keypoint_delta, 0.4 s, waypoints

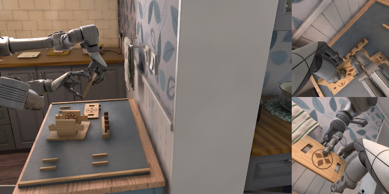R -292 411 1169, 88 47 3, 47 -88 1, 85, tips 10 -1 134, 26 100 135, 7 100 135, -11 47 61. L -268 399 1228, -47 88 -1, -88 -47 1, 7, tips 17 -39 134, 25 -62 135, 6 -62 135, -11 -45 61. Base. Camera 1467, 0 37 93, 100 0 0

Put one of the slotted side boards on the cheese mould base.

R482484481475523501504515503t499495500i500506500m500506500r500497510 L500500500506502500494496500t502481493i499510496m500509496r500500500 B500500500
